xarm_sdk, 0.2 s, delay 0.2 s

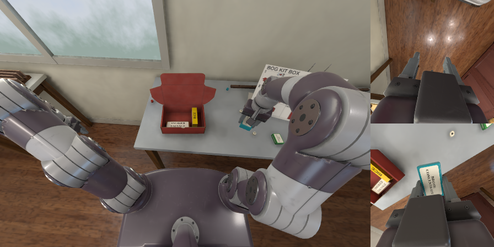R 344 -286 221, 9 -3 -100, -47 -88 -2, 49. L 306 526 129, 0 0 -100, -100 -7 0, 63. Base. Head 0 57. Camera 11 2 722, 54 0 -84, 0 -100 0
right.set_servo_cartesian([344.3, -285.7, 221.1, -179.1, -5.6, -27.9])
right.set_gripper_position(443)
left.set_servo_cartesian([305.8, 525.6, 128.8, 179.8, -0.2, -86.1])
left.set_gripper_position(565)
base.move(0.0, 0.0, 0.0)
head.move(0.1, 57.0)

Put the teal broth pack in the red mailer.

right.set_servo_cartesian([355.7, -264.8, 214.5, -178.9, -6.0, -25.9])
right.set_gripper_position(428)
left.set_servo_cartesian([305.8, 524.9, 129.2, 179.8, -0.2, -86.1])
base.move(-0.1, 0.2, 0.0)
